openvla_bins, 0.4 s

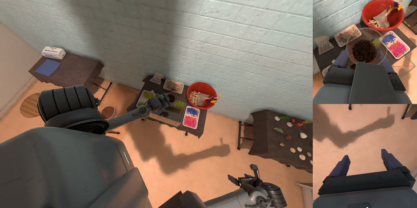R 513 460 652, 5 31 95, 100 -7 -3, 94. L 105 -36 820, 58 -20 79, 49 86 -14, 80. Base. Camera 997, 0 -36 -93

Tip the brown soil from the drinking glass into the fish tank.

128 128 128 128 128 128 255 129 128 126 202 122 191 191 128 128 128
